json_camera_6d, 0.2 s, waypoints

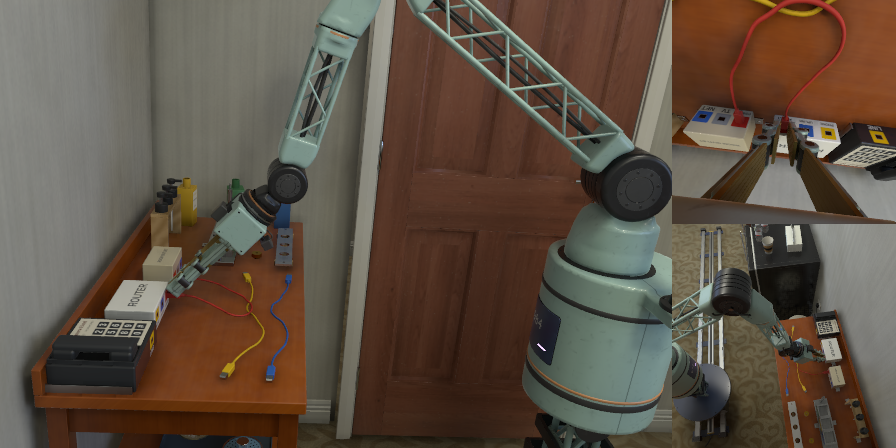R -347 132 1336, -72 67 19, 6 33 -94, 14. Camera 652, 8 -94 -33
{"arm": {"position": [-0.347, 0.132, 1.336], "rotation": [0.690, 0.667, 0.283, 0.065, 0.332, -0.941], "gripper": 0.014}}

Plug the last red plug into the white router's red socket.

{"arm": {"position": [-0.347, 0.131, 1.336], "rotation": [0.693, 0.662, 0.286, 0.064, 0.339, -0.939], "gripper": 0.028}}
